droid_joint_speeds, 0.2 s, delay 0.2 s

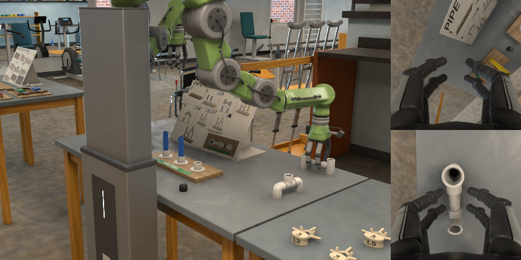R joints 9 16 37 36 146 107 -55, 582 -276 886, 0 0 -100, -98 -22 0, 41, tips 18 -28 146, 18 28 146, -18 28 146, -18 -28 146. L joints 32 19 83 16 73 -162 69, 508 458 1185, 0 0 -100, -88 -47 0, 32, tips 18 24 146, 18 -24 147, -18 -25 147, -18 24 146. Torso joints 833. Base. Camera -876 -1238 1467, 64 72 -26, 75 -66 0

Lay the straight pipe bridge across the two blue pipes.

[0.00, -0.01, 0.01, 0.00, 0.00, 0.00, 0.00, 0.78, 0.000, 0.018, 0.000, 0.000, -0.016, 0.000, 0.000, -0.016, 0.000, 0.000, 0.016, 0.000, 0.00, 0.00, 0.01, 0.00, 0.00, 0.00, 0.00, 0.74, 0.000, 0.000, 0.000, 0.000, 0.000, 0.000, 0.000, 0.000, 0.000, 0.000, 0.000, 0.000, 0.000, 0.000, 0.000, 0.00]
